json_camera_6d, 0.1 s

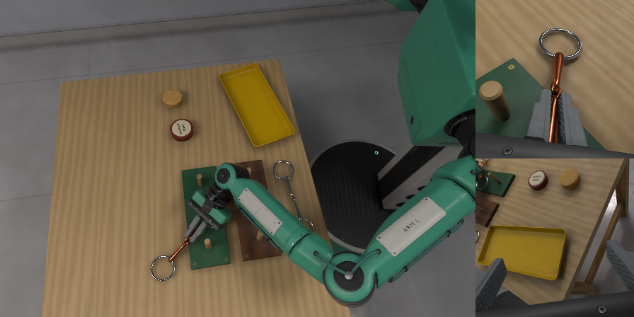R 17 -530 1077, -39 87 30, -68 -49 55, 110. L -128 214 956, -55 79 26, -74 -61 28, 9. Camera 1769, 2 -44 -90
{"right": {"position": [0.017, -0.530, 1.077], "rotation": [-0.623, -0.012, -0.782, -0.678, -0.491, 0.547], "gripper": 0.110}, "left": {"position": [-0.128, 0.214, 0.956], "rotation": [-0.384, 0.041, -0.923, -0.743, -0.608, 0.282], "gripper": 0.009}}

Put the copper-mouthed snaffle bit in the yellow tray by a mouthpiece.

{"right": {"position": [0.017, -0.530, 1.076], "rotation": [-0.622, -0.012, -0.783, -0.678, -0.492, 0.546], "gripper": 0.110}, "left": {"position": [-0.127, 0.197, 0.921], "rotation": [-0.383, 0.043, -0.923, -0.742, -0.610, 0.279], "gripper": 0.000}}
